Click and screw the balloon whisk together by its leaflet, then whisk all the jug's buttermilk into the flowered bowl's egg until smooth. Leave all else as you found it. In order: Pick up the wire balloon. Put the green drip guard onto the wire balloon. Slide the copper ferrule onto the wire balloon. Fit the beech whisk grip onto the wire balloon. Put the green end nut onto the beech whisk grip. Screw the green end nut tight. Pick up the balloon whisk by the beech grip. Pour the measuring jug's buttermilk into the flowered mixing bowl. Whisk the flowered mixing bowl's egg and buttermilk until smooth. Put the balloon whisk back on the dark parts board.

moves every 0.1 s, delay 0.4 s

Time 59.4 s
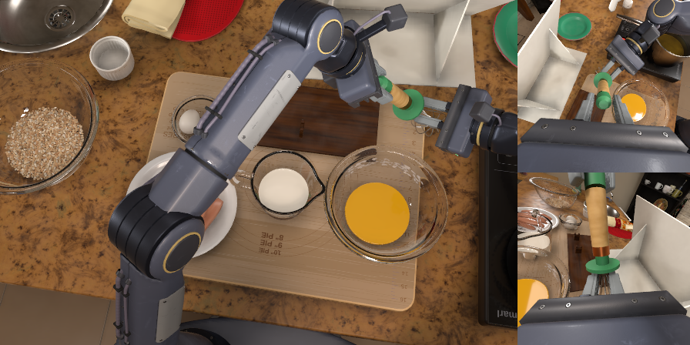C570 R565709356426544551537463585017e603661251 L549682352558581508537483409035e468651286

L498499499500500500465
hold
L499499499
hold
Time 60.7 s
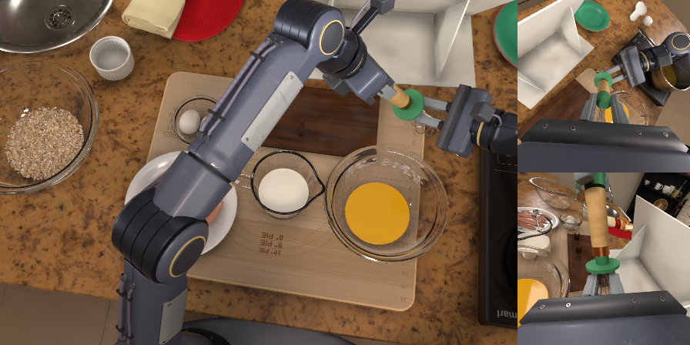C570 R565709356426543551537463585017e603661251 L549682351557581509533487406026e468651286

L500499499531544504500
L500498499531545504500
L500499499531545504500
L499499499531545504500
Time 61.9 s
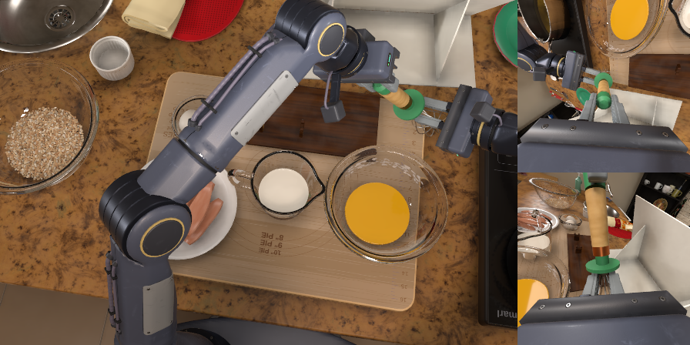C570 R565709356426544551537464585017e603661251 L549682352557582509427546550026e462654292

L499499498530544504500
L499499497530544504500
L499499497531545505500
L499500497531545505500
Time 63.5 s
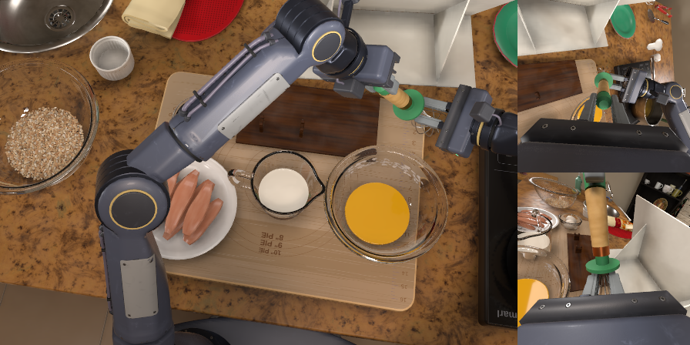C570 R565709356426544551537463585017e603661251 L549682351557581509576451456026e456660302

hold
L499499499
hold
hold
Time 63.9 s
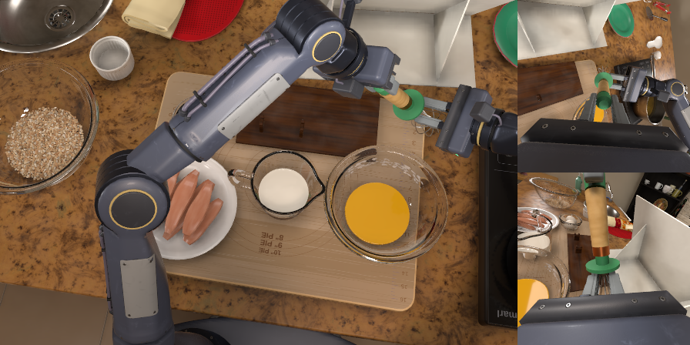C570 R565709356426544551537463585017e603661251 L549682351558581510576451456026e456660301

L498499499497497500500
L499499499486482498500
L500499499475465496500
L499499499470457495500
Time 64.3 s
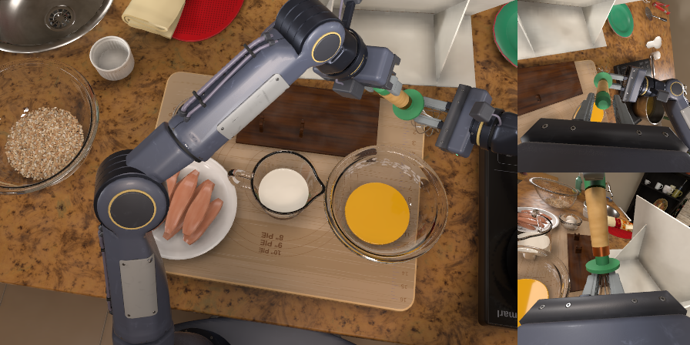C570 R565709356426544551537463585017e603661251 L549682351558581509575451456035e456660302

L499499498469456495500
L499499498468455495500
L499499499469457496500
L499499500469457496500
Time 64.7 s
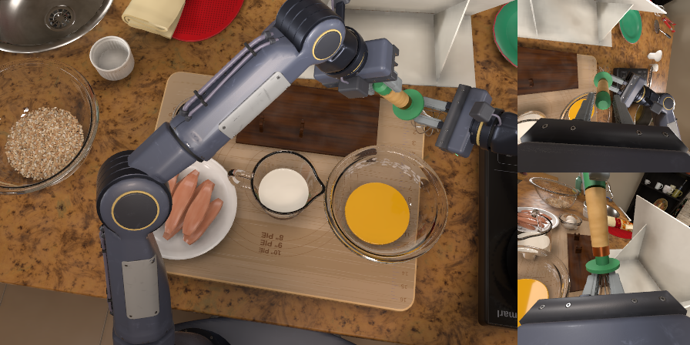C570 R565709356426544551537463585017e603661251 L549682351558581509581441508035e457659300

L499499500469455495500
L498498500469455495500
L498498499469456495500
L499499499468456495500
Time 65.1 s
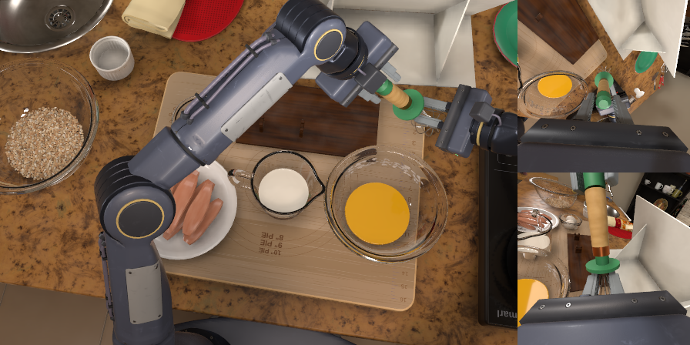C570 R565709356426544551537463585017e603661251 L550682351557581508547459578035e459657298

L499500499469456495500
L498500500468455495500
L498499499469457495500
L498499499469457495500
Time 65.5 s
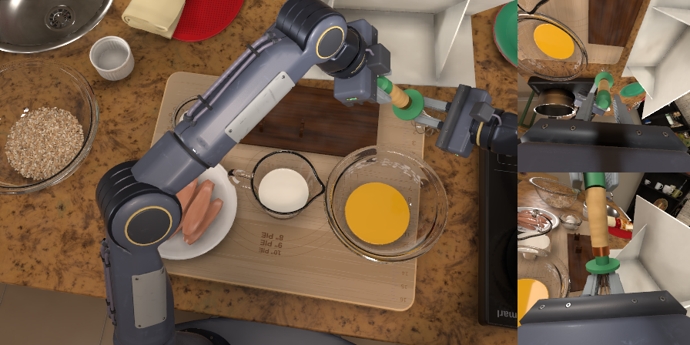C570 R565709356426544551537463585017e603661251 L550681352558581509490496599035e460655295

L498500499469457495500
L498500499469456495500
L498499499469456496500
L499499499469456495500
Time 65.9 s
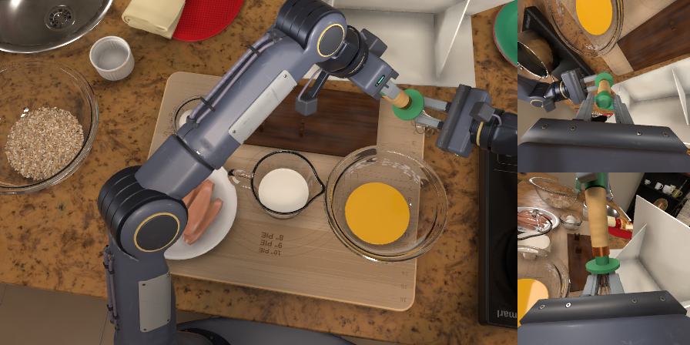C570 R565709356426544551537463585017e603661251 L549681352558581509434540563035e462654293

L499500499469456495500
L498499498469456495500
L498499499469457495500
L498499499469456495500
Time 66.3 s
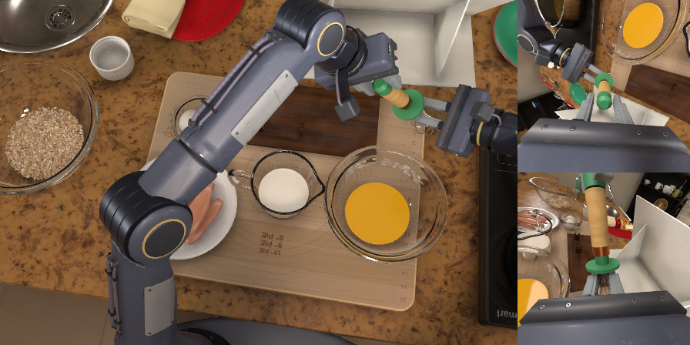C570 R565709356426544551537463585017e603661251 L549682352557581508420558486035e464653290

L498500499469456495500
L499499498469457495500
L499499498469456495500
L499500498469456495500
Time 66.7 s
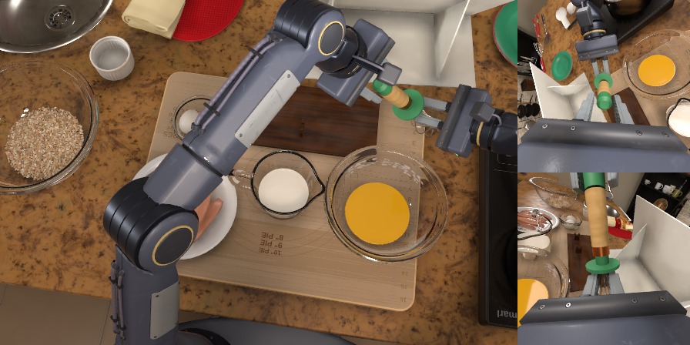C570 R565709356426544551537463585017e603661251 L549682352558581508465534413035e466652288

L498499498472460496500
L498499499482474498500
L499499499494492499500
hold
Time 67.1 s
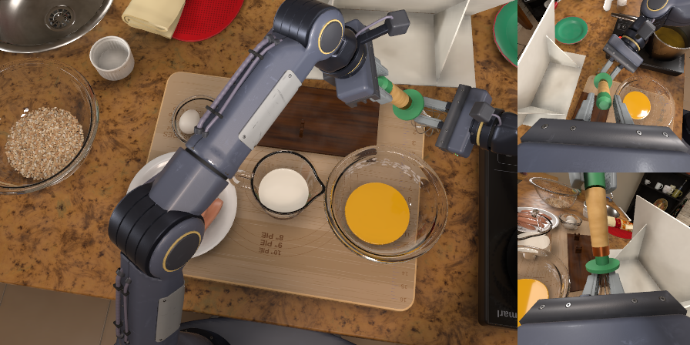C570 R565709356426544551537463585017e603661251 L549682351558581509522495403035e468650285

L498499499500500500465
hold
hold
hold
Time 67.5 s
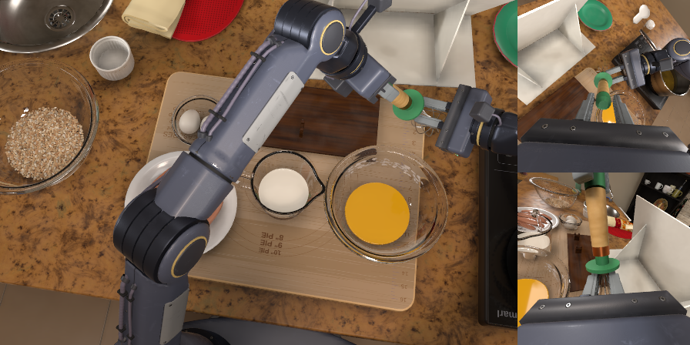C570 R565709356426544551537463585017e603661251 L549682351558581509550473418035e469650285

L499500499
hold
L499499499502503500500
L499499499513519502500
L499500499525535503500
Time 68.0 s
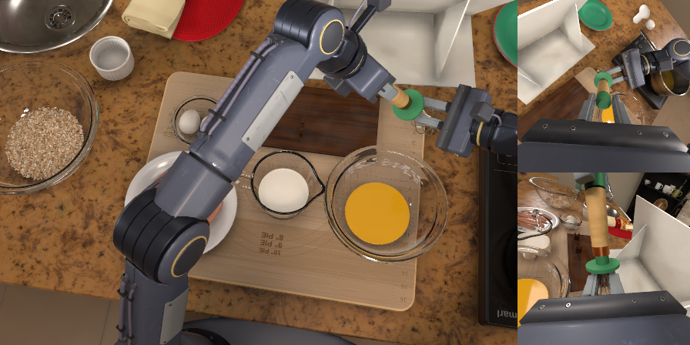C570 R565709356426544551537463585017e603661251 L549682351558581509550473418026e469650285

L499500499530542504500
L499499499531544504500
L499499500531544504500
L499499500531544504500
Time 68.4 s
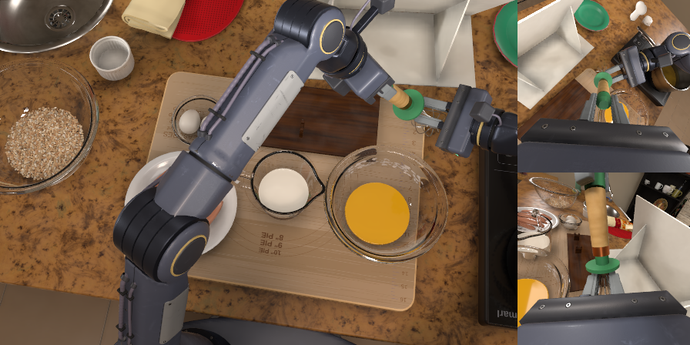C570 R565709356426544551537463585017e603661251 L549682351558581508526492404026e468651286

L499499499531544504500
L500499499531544504500
L500499499532545504500
L500499499531545504500
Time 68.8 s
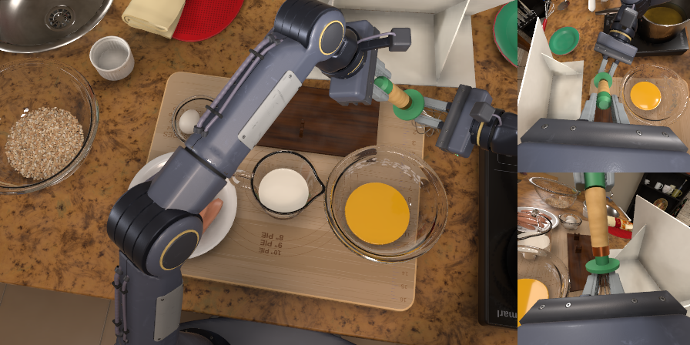C570 R565709356426544551537463585017e603661251 L549682352557581509468532411026e466652288

L500499499531544504500
L500499499532545504500
L500499499531544504500
L500499499530544504500
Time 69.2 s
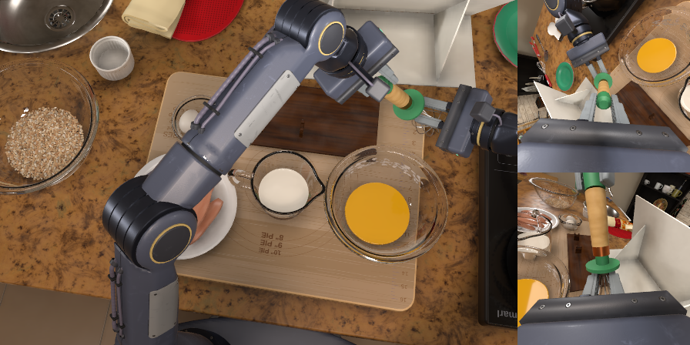C570 R565709356426543551537463585017e603661251 L549682352557581509423557472026e464653290

L500499498531544504500
L500499498531545504500
L500499497531544504500
L500499497530544504500
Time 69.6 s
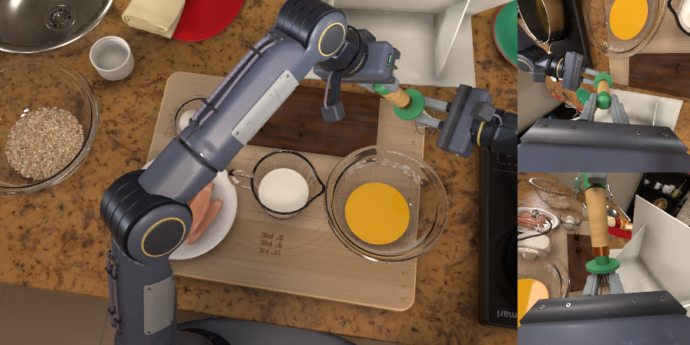C570 R565709356426544551537464585017e603661251 L549682352557582509431542559026e463654293

L500499497530544504500
L500499498530545504500e496508511
L499500497530545505500
L499500498531546505500
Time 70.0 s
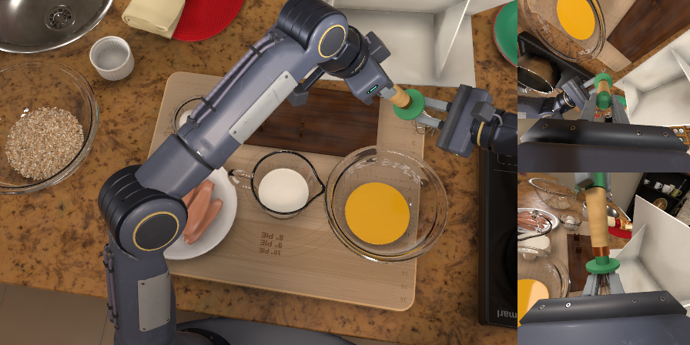C570 R565709356426543551537464585017e603661251 L549682352557582510477504597026e460655294

L499500497531545505500
L499500498530544505500
L498500498530544505500
L498500498531544505500
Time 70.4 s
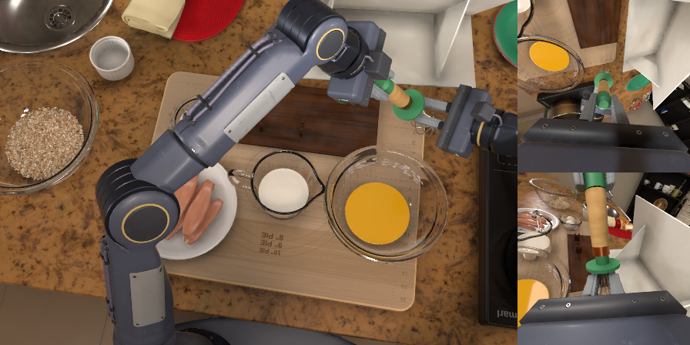C570 R565709356425543551537464586017e603661251 L550682352557581510542460581026e458657298

L498500499531545505500
L499500499529542504500
L499500499518525502500
hold
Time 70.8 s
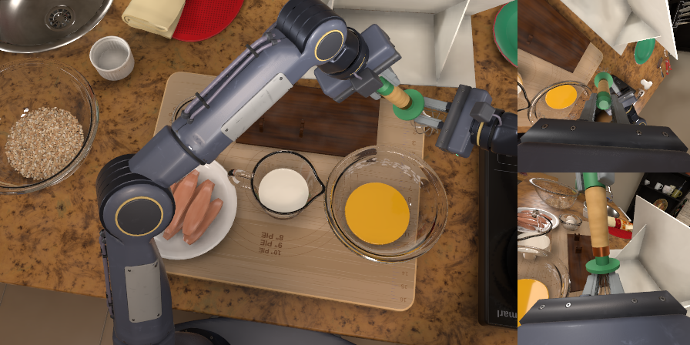C570 R565709356426543551537463585017e603661251 L550682351558581509580442514026e457659300

hold
hold
L499499499500501500510
hold
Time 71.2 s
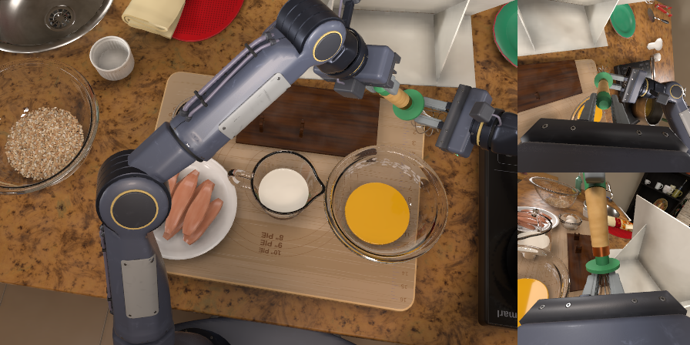C570 R565709356426544551537463585017e603661251 L549682351558581509576451457026e456660302

L499500499500500499500
hold
hold
hold
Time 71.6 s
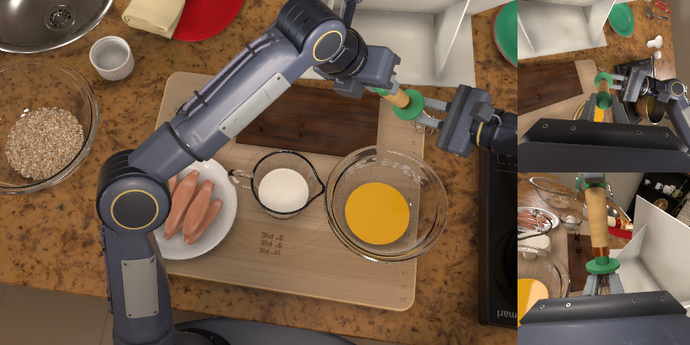C570 R565709356426544551537463585017e603661251 L549682351557581509576451456026e457661302

L499499498494491499500
L499499498482475497500
L499498499474464496500
L499498500473461496500
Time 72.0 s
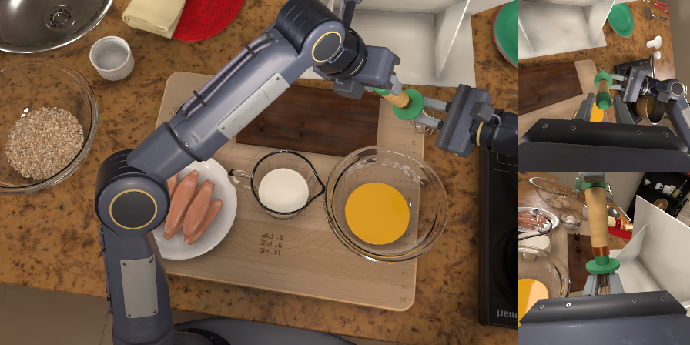C570 R565709356426544551537463585017e603661251 L550682351558581509575451456036e456661302

L499499499472460496500
L499499498472461496500
L499499499472461496500
L499499500472460496500
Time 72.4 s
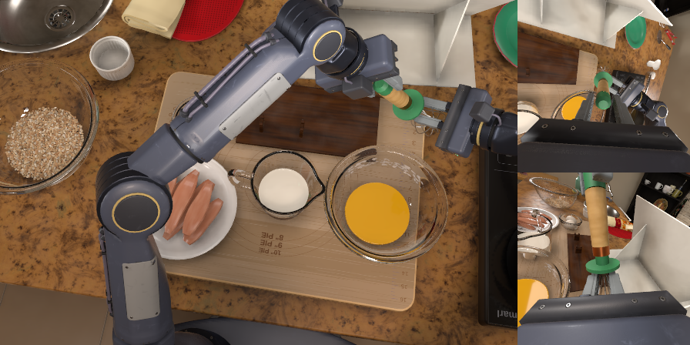C570 R565709356426544551537463585017e603661251 L550682351558581509580441512036e457659300

L498499500473461496500
L498499499473461495500
L499499499472460495500
L499499500472461496500
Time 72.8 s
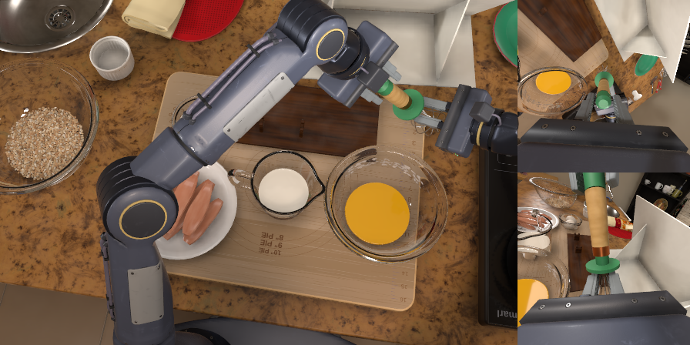C570 R565709356426544551537463585017e603661251 L550682351557582509549457576036e459657297

L499499499478469497500
L498499499490486498500
hold
hold
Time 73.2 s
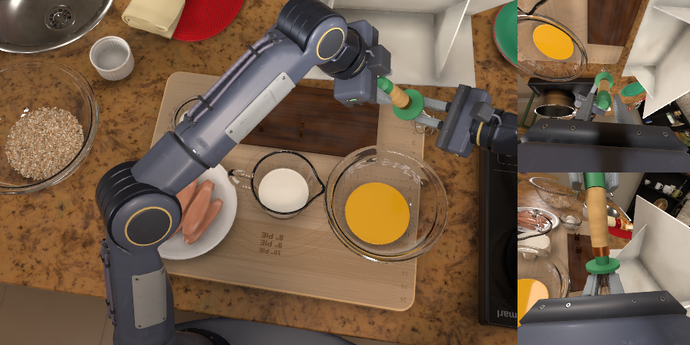C570 R565709356426544551537463585017e603661251 L550682352557581509492495600036e460656295

L499500499500500500465
hold
hold
hold
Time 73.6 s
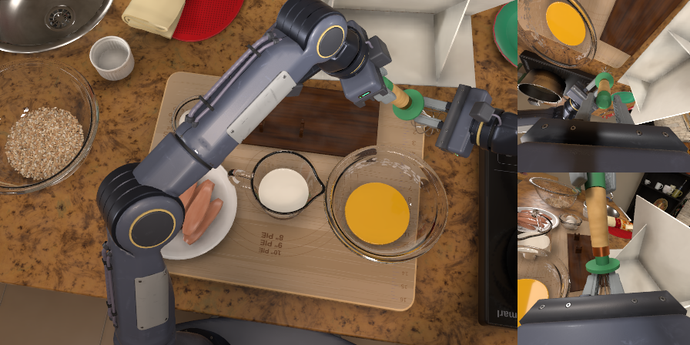C570 R565709356426544551537463585017e603661251 L550682352558581509479504598036e460655295

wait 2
L499499499507509501500
L499499499518525503500
L499499498525536504500
L498499499528539504500
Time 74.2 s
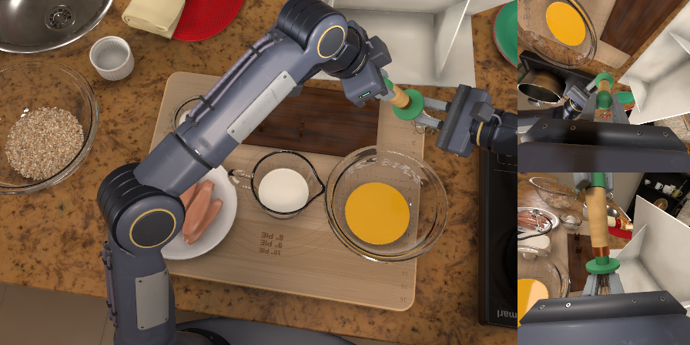C570 R565709356426544551537463585017e603661251 L550682352558581509479504598026e461655295

L498499498528540504500
L498499498528540504500
L499499498528540503500
L499499499528540503500
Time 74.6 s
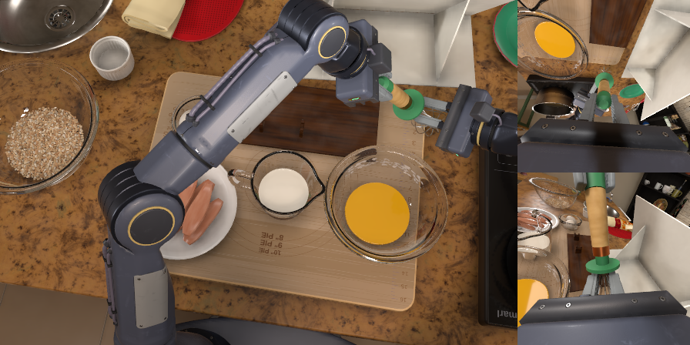C570 R565709356426544551537463585017e603661251 L550682351557582509526472592026e460656296

L499499499528539503500
L499499499529540504500
L499499498528540504500
L499499499527540503500
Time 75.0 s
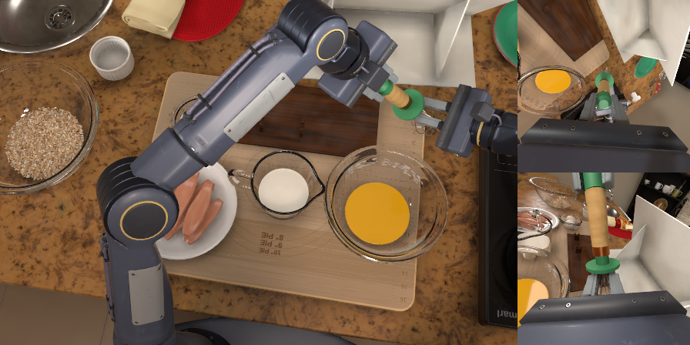C570 R565709356426544551537463585017e603661251 L550682351557582509571445544026e458658298

L498499499521531502500
L497497499511515501500
hold
hold
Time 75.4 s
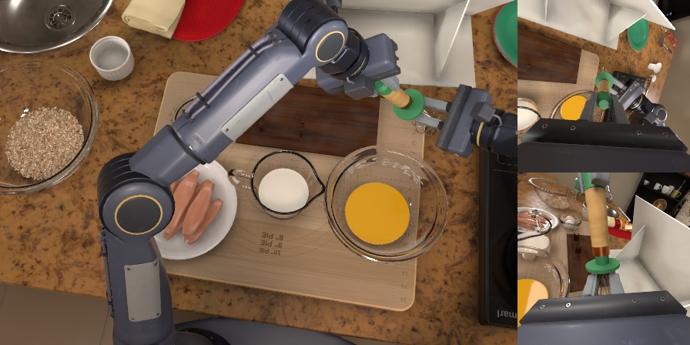C570 R565709356426543551537463585017e603661251 L550682351557582509581445481026e457660301

hold
hold
R499500499500500499540
R499500499500500499540
